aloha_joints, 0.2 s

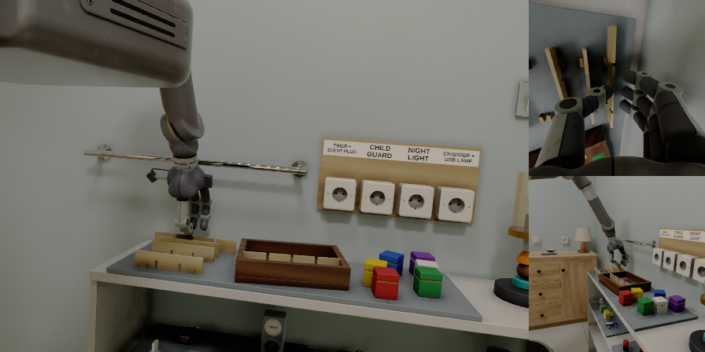R joints -31 69 -8 80 12 12 -5, 709 292 77, 35 10 -93, 89 26 36, 12, tips 0 -18 175, 30 17 178, 0 17 178, -30 17 178. Torso joints 944. Camera -190 -338 323, 90 43 -9, 43 -90 7
[-0.537, 1.210, -0.137, 1.393, 0.212, 0.213, -0.080, 0.08, 0.000, -0.018, 0.175, 0.030, 0.017, 0.178, 0.000, 0.017, 0.178, -0.030, 0.017, 0.178, 0.944]

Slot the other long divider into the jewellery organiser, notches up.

[-0.543, 1.274, -0.167, 1.248, 0.156, 0.444, -0.114, 0.08, 0.000, -0.018, 0.175, 0.030, 0.016, 0.178, 0.000, 0.016, 0.178, -0.030, 0.016, 0.178, 0.944]
